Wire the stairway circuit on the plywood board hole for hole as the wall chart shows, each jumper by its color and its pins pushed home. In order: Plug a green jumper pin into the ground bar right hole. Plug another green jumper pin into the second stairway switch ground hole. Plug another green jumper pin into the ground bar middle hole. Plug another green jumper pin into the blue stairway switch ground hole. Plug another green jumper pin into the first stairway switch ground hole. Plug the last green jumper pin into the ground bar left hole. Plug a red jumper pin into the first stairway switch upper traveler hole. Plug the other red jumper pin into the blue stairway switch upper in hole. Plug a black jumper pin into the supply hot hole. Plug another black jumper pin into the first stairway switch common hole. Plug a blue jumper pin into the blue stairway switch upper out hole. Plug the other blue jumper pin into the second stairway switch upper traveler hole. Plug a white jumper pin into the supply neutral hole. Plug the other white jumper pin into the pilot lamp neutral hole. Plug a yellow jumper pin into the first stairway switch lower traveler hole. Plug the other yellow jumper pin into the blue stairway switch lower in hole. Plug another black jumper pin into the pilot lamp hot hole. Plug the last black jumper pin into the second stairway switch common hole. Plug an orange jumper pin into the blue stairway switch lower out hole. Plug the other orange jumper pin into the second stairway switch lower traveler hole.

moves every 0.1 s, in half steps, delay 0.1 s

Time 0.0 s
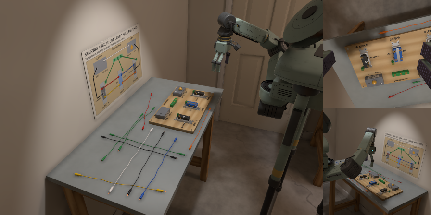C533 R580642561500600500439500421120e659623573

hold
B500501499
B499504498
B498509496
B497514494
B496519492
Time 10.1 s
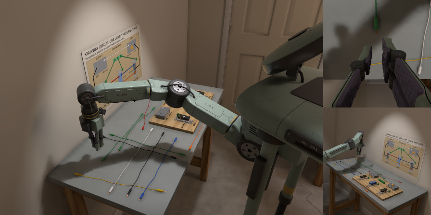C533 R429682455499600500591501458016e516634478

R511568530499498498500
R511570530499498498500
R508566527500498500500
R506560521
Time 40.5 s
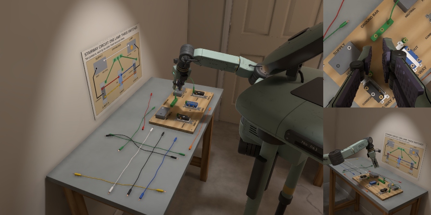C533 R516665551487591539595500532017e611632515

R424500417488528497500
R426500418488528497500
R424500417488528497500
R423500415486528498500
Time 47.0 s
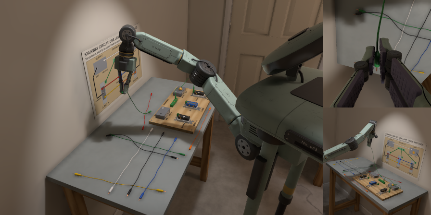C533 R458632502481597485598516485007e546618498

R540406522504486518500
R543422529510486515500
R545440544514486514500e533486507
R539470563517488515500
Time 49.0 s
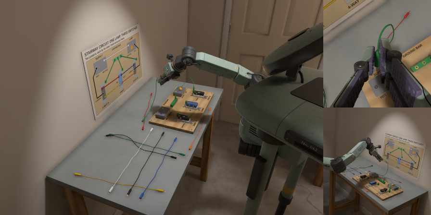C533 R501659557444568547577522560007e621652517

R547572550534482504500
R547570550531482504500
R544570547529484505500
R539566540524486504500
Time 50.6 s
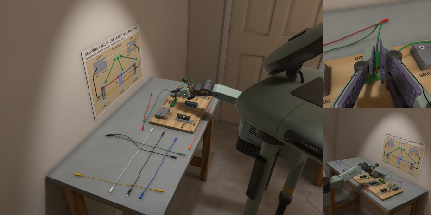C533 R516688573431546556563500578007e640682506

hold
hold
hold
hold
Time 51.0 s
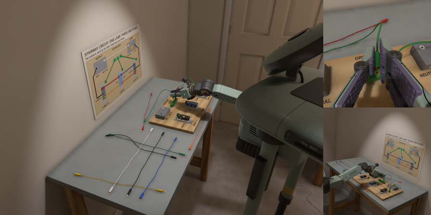C533 R516688573431546556563500578007e640681506

hold
hold
R503504500
R503508500
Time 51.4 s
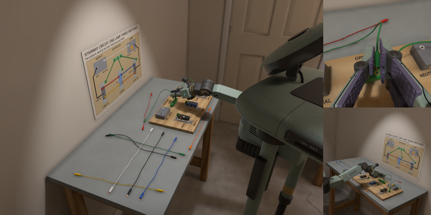C533 R516688573431546556563500578007e640682506

R501510502
R498512501
R497510502
R497508502
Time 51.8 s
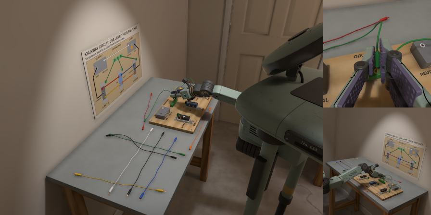C533 R516691573431546556563500578007e640683506

R498506501
R498506501
hold
hold
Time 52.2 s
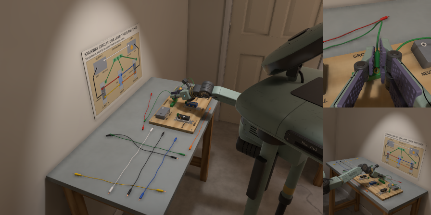C533 R516691574431546556563500578007e640683506

hold
hold
hold
hold
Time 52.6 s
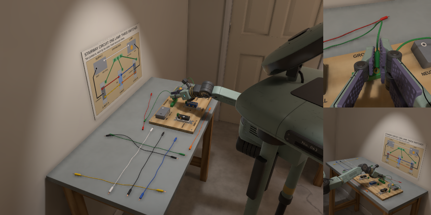C533 R516691574431546556563500578007e640683506

hold
hold
hold
hold
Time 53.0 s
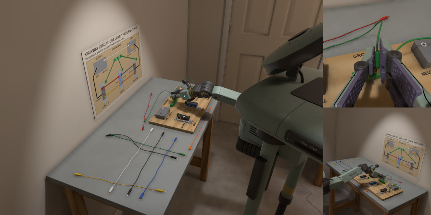C533 R516691574431546556563500578007e640683506

hold
R502504499
R505504496
R506504495
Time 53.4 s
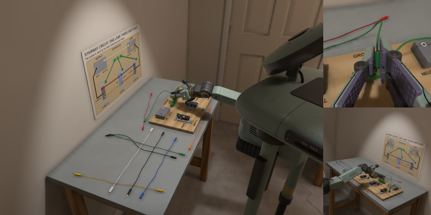C533 R516691574431546556563500578007e640684506

R508502494
R509504493e509488495
R510504490e509488495
R510506490
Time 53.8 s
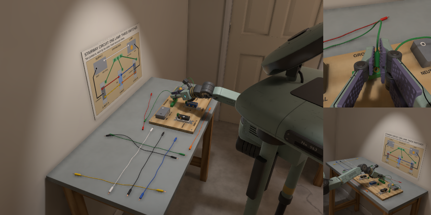C533 R517691573430544556563500578007e641684505

R508508491
R505512493
R503516495
R503520498
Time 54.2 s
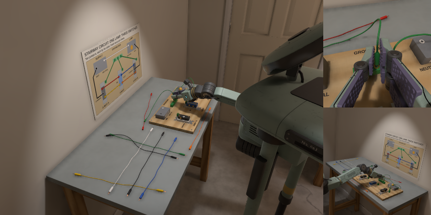C533 R518691572430544556563500578007e642684504

R503524498
R502526499
R498526501
R498520501
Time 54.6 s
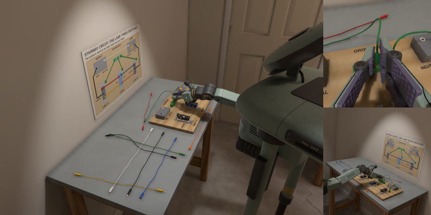C533 R518693572430544556563500578007e643686503

hold
R500518500
hold
hold
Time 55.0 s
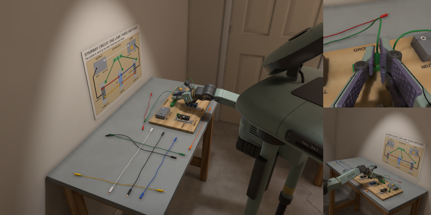C533 R518693572430544557563500578007e643686503

R500510500
R500502500495500497510
R500500500496500495506
hold
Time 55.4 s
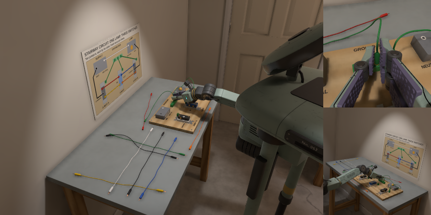C533 R518693572430545556563500578011e642685503

hold
R502500499
R505498496
R509494493
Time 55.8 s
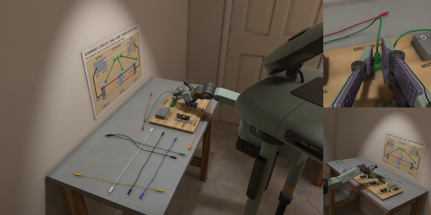C533 R519693571431546556563500578013e643684503

R517488486
R524484481500500500503
R522482483498500497500
R514478489493500495500
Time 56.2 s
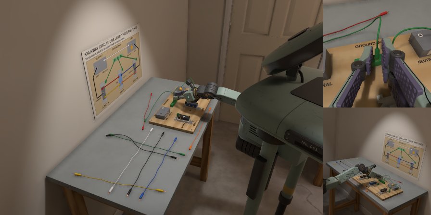C533 R523690568431546556563500578016e647682501

R509464493487500487500
R509450493481500476500
R504434489475502469500
R497426487470506465500e442358536
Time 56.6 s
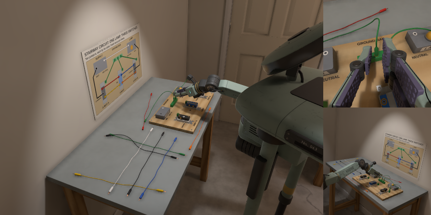C533 R525682567438560551563500578016e644664505

R478430479468514466500
R458440469471524469500
R437456458475534474500
R423470451476542479500
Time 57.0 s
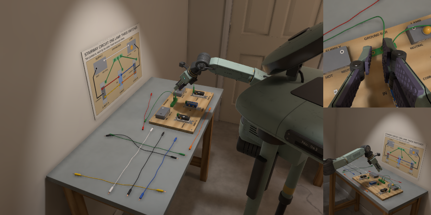C533 R519668562460582541573501569017e624638512

R415488447476546483500e360454529
R411496445478548485500e355476525
R410506444476548489500
R414510446477548490500
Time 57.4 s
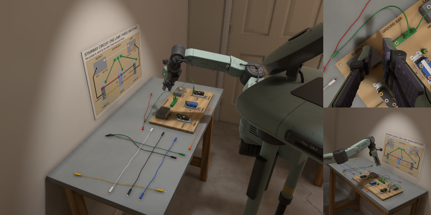C533 R501665550483592535591501541016e595630516

R421524448474548493500
R427542453473546495500
R437564458472546497500
R444576465474546500500
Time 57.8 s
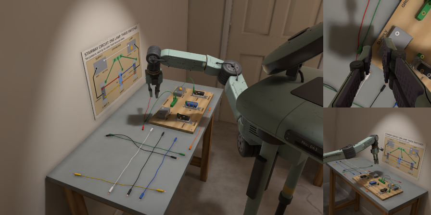C533 R485672540498598520600501507016e571632516

R455576472476542501500e450538501
R463568476480536503500
R472550481485526504500
R481532489491516502500
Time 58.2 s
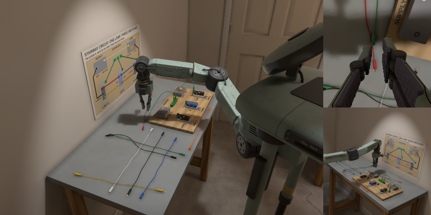C533 R476687534501600503598500478016e563639516

R492514496496508501500
R498506497
hold
hold
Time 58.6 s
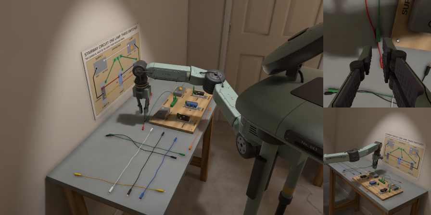C533 R474690533500600500596500473016e562641516

R501510502
R501522502500498500500
R501542504500496500500
R502552506500496500500
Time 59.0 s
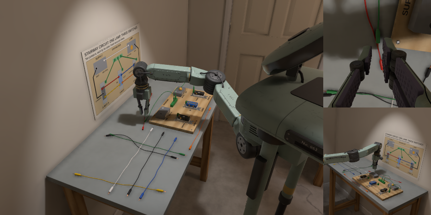C533 R474693533500600500597500474016e562643517

R504554505500496500500
R504544505
R503530508
R504518512
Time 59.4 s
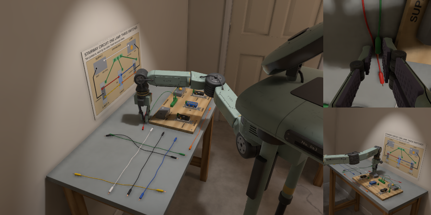C533 R475703534500600500597500476016e564647518

R505508516
R505504519
R502504516
R502506509
